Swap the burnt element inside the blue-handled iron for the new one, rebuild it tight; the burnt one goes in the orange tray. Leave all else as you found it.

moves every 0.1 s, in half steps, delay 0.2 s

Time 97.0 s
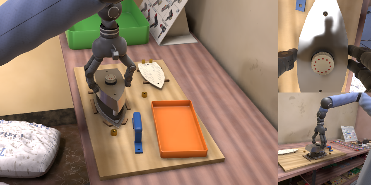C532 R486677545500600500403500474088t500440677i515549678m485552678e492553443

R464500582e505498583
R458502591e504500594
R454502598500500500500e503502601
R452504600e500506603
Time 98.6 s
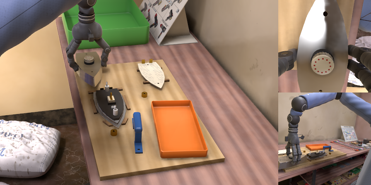C532 R461694602500600499403500474088t500440677i515549678m485552678e491561507

R498500501
hold
hold
R498498500500502500500t500512500i500489499m500489500
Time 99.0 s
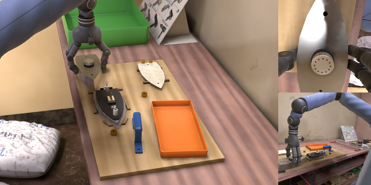C532 R461696602500600500403500474088t500440677i515549678m485552678e491563507

Rt500504500i500496500m500496500
R498498501t500499500i500501500m500501500
R498494501t500498500i500502500m500502500
R498476501t500497500i500504500m500504500
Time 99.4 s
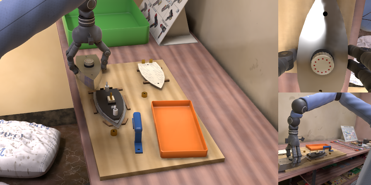C532 R461696602500600500403500475089t500439677i515549678m485553678e492563507

R498454500t500496500i500504500m500504500
R499424498t500489500i500517500m500513500e481456477
R502408490t500489500i500518500m500515500
R518434457t500494500
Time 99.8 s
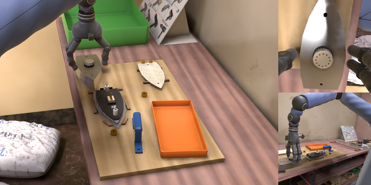C532 R461687602500600500403500475102t500433677i515556679m485559678e490558504

R535476420
R547502398500500502500e526500399
R546508394
R543510395
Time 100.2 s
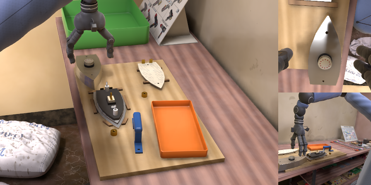C532 R467679591500600500403500475120t500427677i515570678m485570678e490553493

R543510397498500501500e518510397
R545508398e512510398
R544508400e510512396
R544510400e508516397
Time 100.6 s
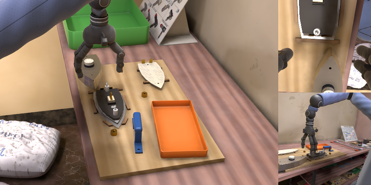C532 R477682568498600500403498475120t500428677i515570678m485570678e495554470

R541512407e504518406
R527522437e507520438
R514528466
R502520490498500500500
